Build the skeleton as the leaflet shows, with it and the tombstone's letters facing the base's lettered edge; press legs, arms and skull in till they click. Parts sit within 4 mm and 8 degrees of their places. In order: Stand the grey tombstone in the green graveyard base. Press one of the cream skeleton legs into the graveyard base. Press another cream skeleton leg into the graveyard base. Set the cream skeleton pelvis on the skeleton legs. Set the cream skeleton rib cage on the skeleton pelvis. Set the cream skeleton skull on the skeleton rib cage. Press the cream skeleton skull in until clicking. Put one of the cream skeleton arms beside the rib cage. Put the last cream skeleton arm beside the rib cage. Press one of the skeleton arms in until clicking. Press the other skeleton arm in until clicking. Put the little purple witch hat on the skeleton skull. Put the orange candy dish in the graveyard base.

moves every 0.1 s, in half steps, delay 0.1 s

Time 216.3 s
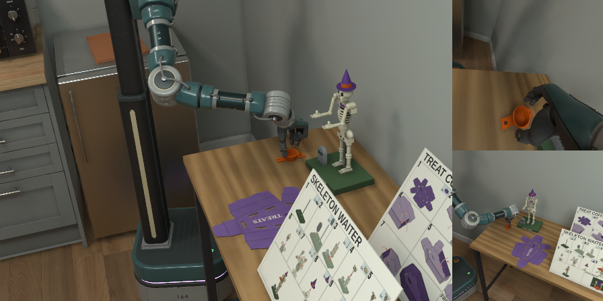C532 R522766679500600501547499588059t515510624i524583626m506584626r490540565l478539559e435700669

R498522501500500500500
R498516501
R498508501
hold
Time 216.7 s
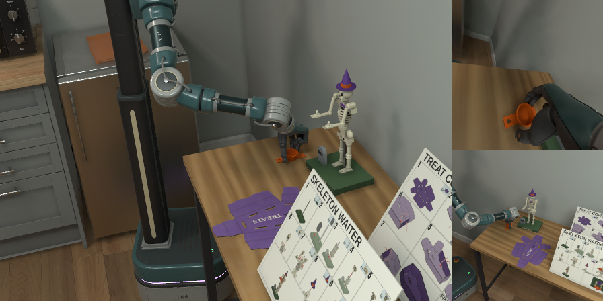C532 R522770679500600501547499588059t515510624i524583626m506584626r490540565l478539559e436702670

hold
Rt500504500i500498500m500497500
Rt500506500i500496500m500495500
Ri500496500m500495500
Rt500505500i500495500m500495500
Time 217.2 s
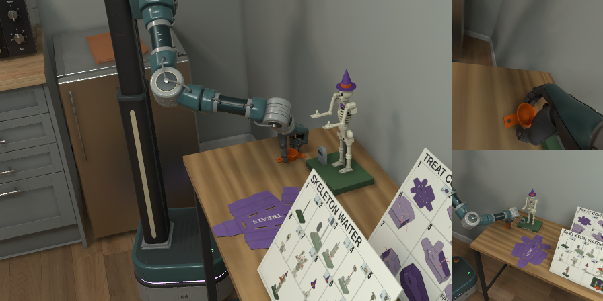C532 R522770679500600501547499588051t515514624i524580626m506580626r490540565l478539559e436702670

Rt500504500i500494500m500495500
Rt500504500i500494500m500495500
Rt500504500i500493500m500494500
Rt500499500i500496500m500500499
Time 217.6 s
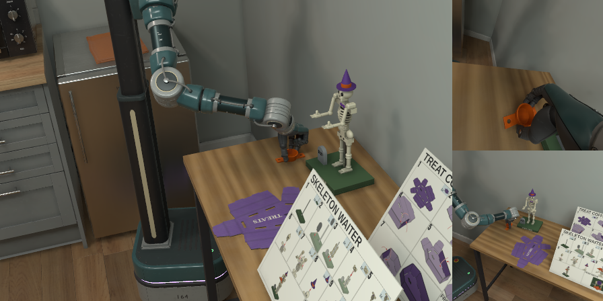C532 R522770679500600501547499588043t515517625i524574626m506575626r490540565l478539559e436702670

Rt501509499i499495499m500496499
Rt502520496i499492498m500492497r500501498l501501498
Rt502528493i498488497m500488496r500500497
Rr500500497l501501497
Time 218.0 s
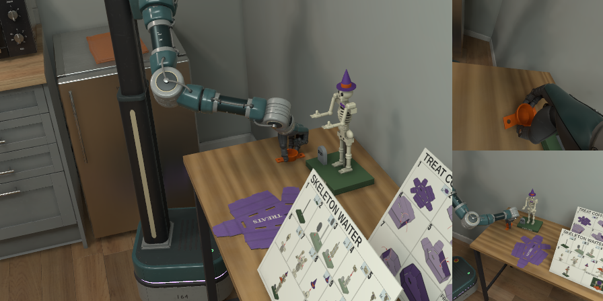C532 R521770679500600501547499588040t515519624i524573626m506574625r490540564l479540558e436702670

Rt502526493i498486496m500487496r500500497
Rr500500497l501500498
Rr500500497l500500498
hold
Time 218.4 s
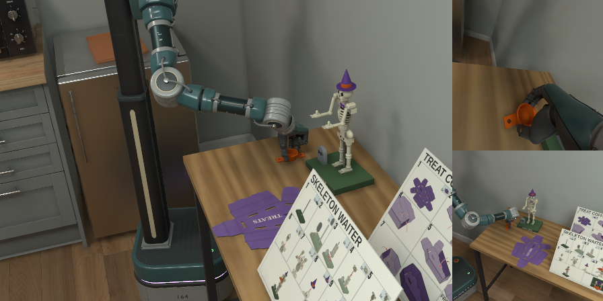C532 R522770679500600501547499588039t515519624i524573625m506574625r490540560l479540555e436702670

Ri498486497r500501497l500500498
R497494502
R500470503500502500500r500501498l500501498
R503442500500506500500
R510418493502516499500
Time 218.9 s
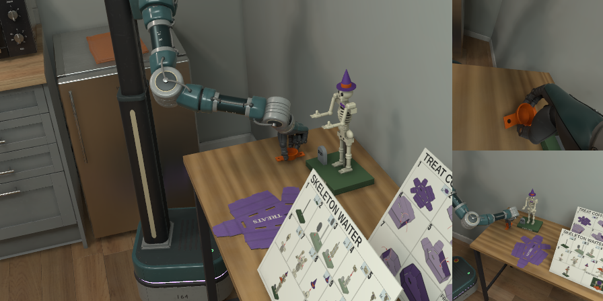C532 R522766679500600501548499588039t515519624i524573625m506574625r490541558l478540552e435700668

R518404487503526498500r500501499l500501499
R525396484504534499500
R528396484503538500500
R528398481503538500500r499501499
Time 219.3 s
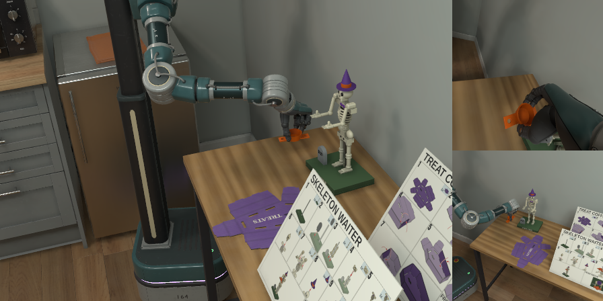C532 R526746675501600503565497576039t515519624i524573625m506574625r490542557l478542551e432693663

R527400482503538500500
R524408479502538499500
R520420477503538498500
R516434475503538500500
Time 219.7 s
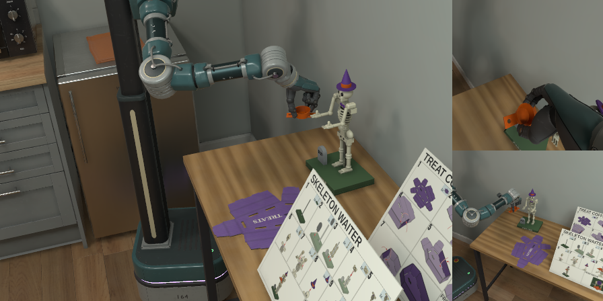C532 R532726670502600503584496555039t515519624i524573625m506574625r490542556l478542551e432686659

R514446472503538500500
R512458469502538499500
R506470468501538502500
R505480466501538502500
